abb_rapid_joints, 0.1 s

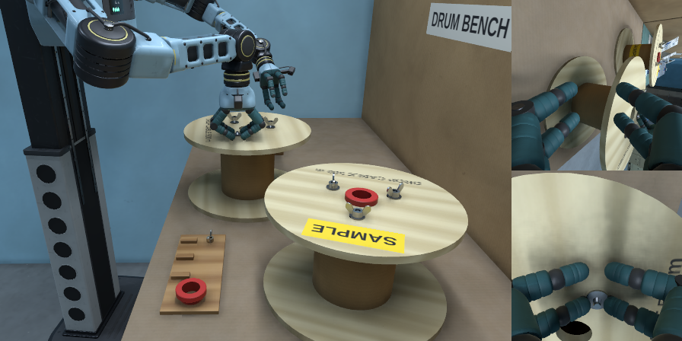R joints 51 43 -68 105 -119 91 46, 440 -164 977, 0 0 -100, -98 -18 0, 12, tips 19 -14 109, 19 14 109, -19 14 109, -19 -14 109. L joints 64 60 -95 92 -36 28 -92, 521 151 1005, 32 -78 -54, 10 -54 84, 38, tips 19 27 131, 19 -27 131, -19 -27 131, -19 27 131. Torso joints 851. Base. Camera 571 -1084 1299, -9 91 -40, 100 10 0
T_ROB_R: MoveAbsJ [50.5,42.7,-67.8,104.6,-118.8,90.7,45.9], vmax, fine, tool0;
T_ROB_R: g_MoveTo 12.2;
T_ROB_R: Set_thumb [18.6,-14.0,109.2];
T_ROB_R: Set_index [18.6,14.4,109.3];
T_ROB_R: Set_middle [-18.6,14.0,108.7];
T_ROB_R: Set_ring [-18.6,-13.7,108.6];
T_ROB_L: MoveAbsJ [64.0,60.0,-94.6,92.0,-35.9,28.2,-91.7], vmax, fine, tool0;
T_ROB_L: g_MoveTo 37.6;
T_ROB_L: Set_thumb [18.7,26.8,130.7];
T_ROB_L: Set_index [18.6,-27.1,130.9];
T_ROB_L: Set_middle [-18.6,-26.8,131.2];
T_ROB_L: Set_ring [-18.6,27.0,130.8];
Set_torso [850.7];
Set_base [0.0,0.0,0.0];

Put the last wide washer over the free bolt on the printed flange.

T_ROB_R: g_MoveTo 27.9;
T_ROB_R: Set_thumb [18.7,-22.0,109.2];
T_ROB_R: Set_index [18.6,22.4,109.3];
T_ROB_R: Set_middle [-18.6,20.0,106.7];
T_ROB_R: Set_ring [-18.6,-18.7,106.6];
T_ROB_L: g_MoveTo 38.3;
T_ROB_L: Set_thumb [18.7,27.5,130.7];
T_ROB_L: Set_index [18.6,-28.2,130.7];
T_ROB_L: Set_middle [-18.6,-27.6,130.4];
T_ROB_L: Set_ring [-18.6,26.9,130.9];
